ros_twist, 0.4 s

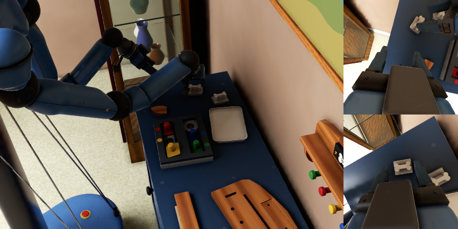R 638 203 69, 18 55 -82, 95 -31 0, 65. L 490 260 118, 60 6 -79, 10 -99 0, 66. Base. Camera 336 -1272 1198, 10 75 -65, 98 -20 -8

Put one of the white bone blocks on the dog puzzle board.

right_twist: {linear: {x: 0.001, y: 0.011, z: -0.002}, angular: {x: 0.00, y: 0.00, z: 0.00}}
right_gripper: {position: 0.065}
left_twist: {linear: {x: -0.001, y: 0.000, z: 0.000}, angular: {x: 0.00, y: 0.00, z: 0.00}}
left_gripper: {position: 0.066}
cmd_vel: {linear: {x: 0.000, y: 0.000}, angular: {z: 0.000}}
